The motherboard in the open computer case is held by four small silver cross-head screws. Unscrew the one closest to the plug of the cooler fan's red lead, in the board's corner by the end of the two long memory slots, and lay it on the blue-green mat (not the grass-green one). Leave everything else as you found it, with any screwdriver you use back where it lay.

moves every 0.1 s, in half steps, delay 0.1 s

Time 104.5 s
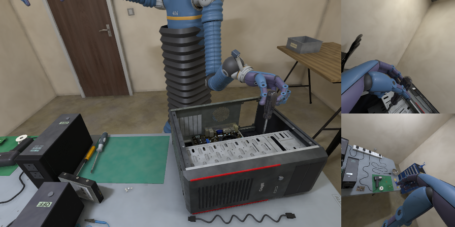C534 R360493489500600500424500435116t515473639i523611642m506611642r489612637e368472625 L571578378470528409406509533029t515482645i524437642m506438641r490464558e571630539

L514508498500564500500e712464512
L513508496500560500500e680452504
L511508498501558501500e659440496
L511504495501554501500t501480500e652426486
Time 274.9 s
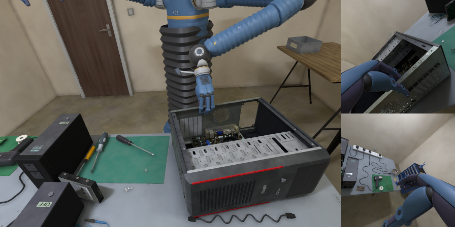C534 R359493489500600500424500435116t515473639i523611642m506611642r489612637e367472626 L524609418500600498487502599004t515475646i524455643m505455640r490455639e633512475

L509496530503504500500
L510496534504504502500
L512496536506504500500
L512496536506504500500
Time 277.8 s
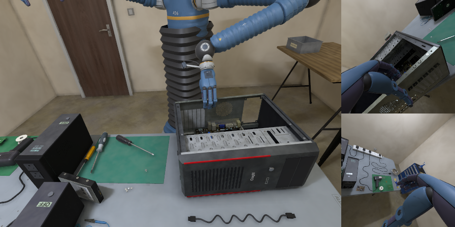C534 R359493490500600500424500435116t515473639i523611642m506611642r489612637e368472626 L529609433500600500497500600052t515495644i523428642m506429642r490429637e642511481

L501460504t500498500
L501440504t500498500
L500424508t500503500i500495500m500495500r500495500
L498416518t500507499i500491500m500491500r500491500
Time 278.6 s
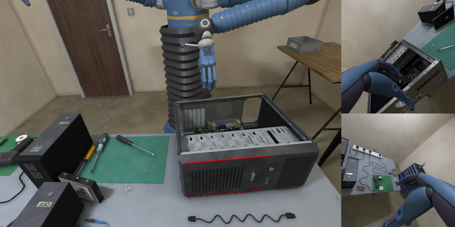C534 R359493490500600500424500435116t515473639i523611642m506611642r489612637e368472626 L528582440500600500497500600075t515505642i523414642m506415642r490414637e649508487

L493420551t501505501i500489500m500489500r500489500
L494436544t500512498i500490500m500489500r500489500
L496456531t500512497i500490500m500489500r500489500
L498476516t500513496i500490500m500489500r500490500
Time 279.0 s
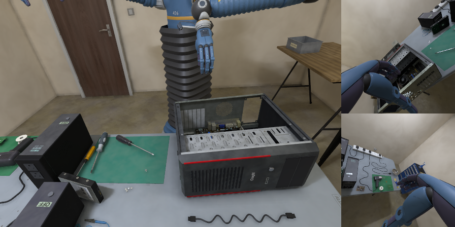C534 R360493490500600500424500435116t515473639i523611642m506611642r489612637e368472626 L527568450500600500497500600101t515516642i523400643m506400642r490399638e650507487

L500490506i500490500m500491500r500491500
hold
hold
hold
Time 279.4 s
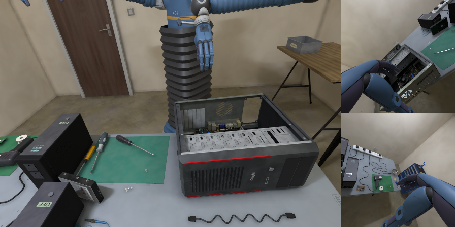C534 R360493489500600500424500435116t515473639i523611642m506611642r489612637e368472626 L527567450500600500497500600116t515526639i523389643m506390642r490389638e650507488

hold
hold
hold
hold
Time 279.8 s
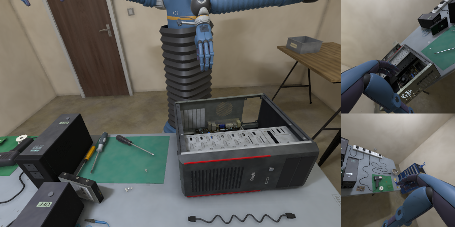C534 R360493490500600500424500435116t515473639i523611642m506611642r489612637e368472626 L527566450500600500497500600116t515527639i523389643m506390642r490389638e650507487

hold
hold
hold
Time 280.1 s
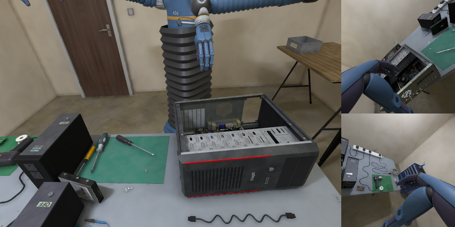C534 R360493490500600500424500435116t515473639i523611642m506611642r489612637e368472626 L527567450500600500497500600116t515527639i523389643m506390642r490389638e650507487

hold
hold
hold
hold
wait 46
done
